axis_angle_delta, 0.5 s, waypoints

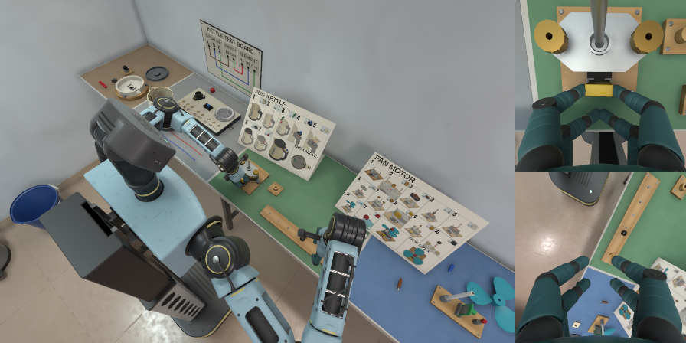R 293 -402 270, 6 6 -100, 89 44 8, 29, tips 19 -23 131, 19 23 131, -19 22 131, -19 -23 131. L 397 49 55, 23 -1 -97, -1 -100 0, 29, tips 19 21 130, 19 -24 131, -19 -5 125, -19 5 125. Base. Camera -11 -386 1020, 43 35 -83, 66 -76 2

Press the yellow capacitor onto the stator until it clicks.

right position: 0.0 0.0 0.0; gripper: 3.0; middle: 0.0 0.0 0.0; ring: 0.0 0.0 0.0
left position: 0.2 0.0 -0.3; rotation: -0.34 0.93 0.15 6.6; gripper: 1.4; thumb: 0.0 -2.5 -1.0; index: 0.0 4.2 -2.3; middle: 0.0 1.9 -1.2; ring: 0.0 -1.9 -1.2
base: 0.0 0.0 0.0
